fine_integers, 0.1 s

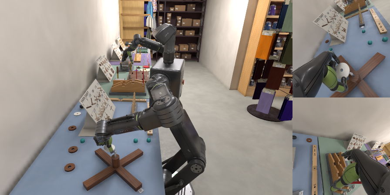R 440 -436 374, 1 0 -100, 90 -43 0, 96, tips 15 -12 123, 21 106 124, 4 106 125, -13 107 122, -28 104 102. L 238 398 137, -12 -11 -99, -70 71 0, 31, tips 16 -15 109, 16 -77 108, 6 -45 63, -10 -43 56, -22 -41 51. Base. Camera -132 1087 772, 23 -88 -42, -97 -26 1
43989,-43576,37407,26594,16719,132,9600,1497,-1205,12306,2110,10566,12424,396,10633,12532,-1253,10670,12162,-2814,10437,10222,23785,39761,13729,11363,-27603,896,3098,1582,-1510,10884,1611,-7741,10781,610,-4476,6288,-1045,-4307,5610,-2193,-4133,5143,0,0,0

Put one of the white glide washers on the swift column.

44004,-43569,37401,26592,16719,130,9600,1492,-1200,12307,2113,10562,12425,393,10631,12533,-1256,10666,12164,-2816,10434,10224,22019,39597,13616,11176,-27104,1037,1594,1600,-2607,10661,1743,-6751,10491,608,-4478,6280,-1065,-4334,5571,-2125,-4134,5236,1,-1,0
